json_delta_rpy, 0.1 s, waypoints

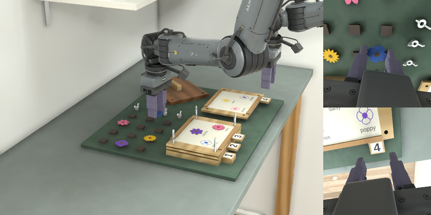R 168 -262 93, 0 0 -100, 0 -100 0, 44. L 433 22 60, 0 0 -100, -16 -99 0, 35. Base. Camera -207 1351 737, 39 -83 -41, -91 -42 -1

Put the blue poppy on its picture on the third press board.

{"right": {"position": {"x": -0.3, "y": 0.5, "z": 0.2}, "rotation": {"roll": -0.1, "pitch": 0.4, "yaw": 0.3}}, "left": {"position": {"x": -86.2, "y": 45.8, "z": 22.0}, "rotation": {"roll": 0.2, "pitch": 0.3, "yaw": 10.3}, "grip": 0.36}, "base": {"forward": 0.0, "left": -0.1, "turn_left": 0.0}}
